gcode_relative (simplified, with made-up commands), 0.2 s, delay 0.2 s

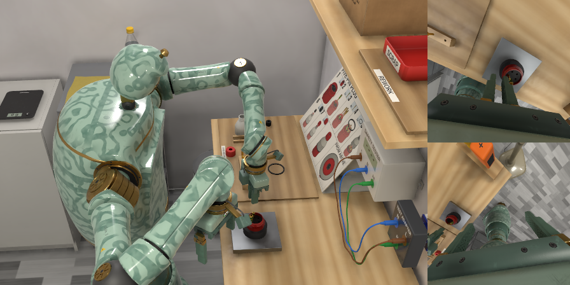R 334 -334 312, 0 0 -100, -50 -87 0, 110. L 426 0 124, -1 0 -100, 37 -93 -1, 14. Base. Camera 386 -1090 1216, -6 78 -63, 100 6 -2

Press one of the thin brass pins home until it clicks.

T2 G91 G1 X-1.0 Y0.2 Z-11.6
